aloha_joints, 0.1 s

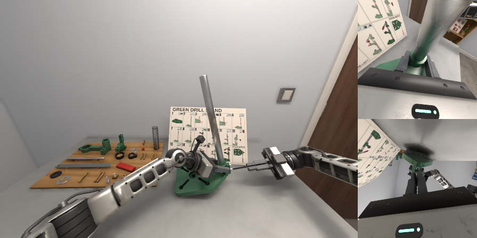R joints 73 64 -92 60 -11 82 45, 489 -328 94, 14 95 -27, -89 0 -45, 4. L joints 59 1 -65 71 -95 38 -30, 502 -215 94, 15 -91 -39, -98 -20 9, 38. Torso joints 355. Base. Head -5 21. Camera 134 -8 448, 93 -8 -36, -8 -100 0
[1.025, 0.025, -1.131, 1.235, -1.654, 0.668, -0.525, 0.34, 1.273, 1.126, -1.610, 1.044, -0.200, 1.426, 0.779, 0.04, 0.355, 0.000, 0.000, 0.000, -0.083, 0.366]

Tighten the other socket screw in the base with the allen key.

[1.021, 0.029, -1.130, 1.243, -1.655, 0.661, -0.528, 0.01, 1.244, 1.127, -1.557, 1.049, -0.229, 1.421, 0.434, 0.00, 0.357, 0.000, 0.000, 0.000, -0.082, 0.365]
